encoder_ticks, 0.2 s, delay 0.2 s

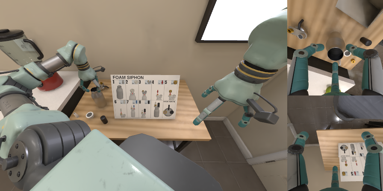R joints 104 23 -75 115 -115 129 140, 378 -59 1143, 0 0 -100, 0 100 0, 142, tips 0 -82 147, 71 41 147, -71 41 147. L joints 130 98 -121 107 -137 125 -124, 308 569 995, 0 0 -100, 0 -100 0, 66, tips 0 41 147, 36 -21 147, -35 -20 147. Torso joints 390. Base. Head 33 47. Camera 92 46 1424, 57 37 -73, 54 -84 0
3235,2308,1199,3355,738,3515,3639,142,0,-82,147,71,41,147,-71,41,147,3529,3168,676,3261,493,3466,636,66,0,41,147,36,-21,147,-35,-20,147,390,0,0,2048,2420,2583

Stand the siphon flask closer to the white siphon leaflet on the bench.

3235,2308,1199,3354,738,3515,3639,142,0,-82,147,71,41,147,-71,41,147,3525,3171,664,3263,504,3441,650,63,0,36,147,32,-19,147,-32,-18,147,390,0,0,2048,2420,2583
